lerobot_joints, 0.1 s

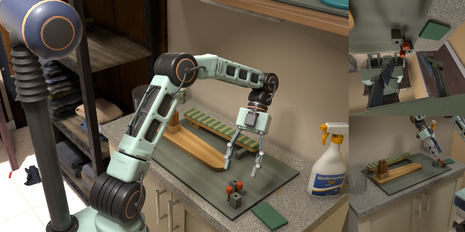R joints -19 40 -26 80 -3 99 -29, 439 -54 119, -59 -26 -77, 38 -92 2, 74. Torso joints 277. Base. Camera -314 -647 865, 54 66 -51, 77 -64 -1
{"j1.pos": -18.6, "j2.pos": 40.4, "j3.pos": -26.5, "j4.pos": 79.5, "j5.pos": -2.6, "j6.pos": 98.5, "j7.pos": -29.3, "grip.pos": 54, "t1.pos": 277.1, "forward.pos": 0.0, "left.pos": 0.0, "turn_left.pos": 0.0}

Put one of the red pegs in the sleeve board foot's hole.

{"j1.pos": -17.8, "j2.pos": 44.5, "j3.pos": -25.9, "j4.pos": 77.0, "j5.pos": -3.5, "j6.pos": 101.0, "j7.pos": -30.5, "grip.pos": 54, "t1.pos": 277.2, "forward.pos": 0.0, "left.pos": 0.0, "turn_left.pos": 0.0}
